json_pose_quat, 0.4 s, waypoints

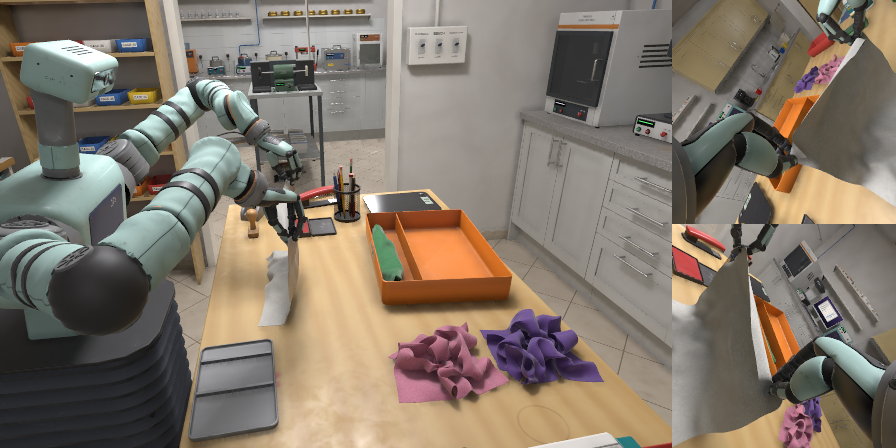R 481 -127 1096, 21 0 -98, 85 50 18, 0, tips 11 29 105, 16 40 104, 2 38 105. L 488 108 1121, 21 0 -98, -85 50 -18, 0, tips 13 -34 103, 17 -46 105, 3 -42 103. Base. Camera 476 -868 1448, 11 90 -41, 99 -13 -3
{"right": {"position": [0.481, -0.127, 1.096], "rotation": [0.091, 0.496, 0.862, 0.051], "gripper": 0.000, "thumb": [0.011, 0.029, 0.105], "index": [0.016, 0.040, 0.104], "middle": [0.002, 0.038, 0.105]}, "left": {"position": [0.488, 0.108, 1.121], "rotation": [0.092, -0.498, 0.860, -0.054], "gripper": 0.000, "thumb": [0.013, -0.034, 0.103], "index": [0.017, -0.046, 0.105], "middle": [0.003, -0.042, 0.103]}, "base": [0.000, 0.000, 0.000]}

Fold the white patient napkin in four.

{"right": {"position": [0.524, -0.128, 1.073], "rotation": [0.065, 0.498, 0.864, 0.038], "thumb": [0.013, 0.042, 0.101], "index": [0.016, 0.031, 0.100], "middle": [0.004, 0.034, 0.103]}, "left": {"position": [0.532, 0.109, 1.098], "rotation": [0.067, -0.500, 0.863, -0.039], "thumb": [0.014, -0.041, 0.101], "index": [0.017, -0.039, 0.102]}}
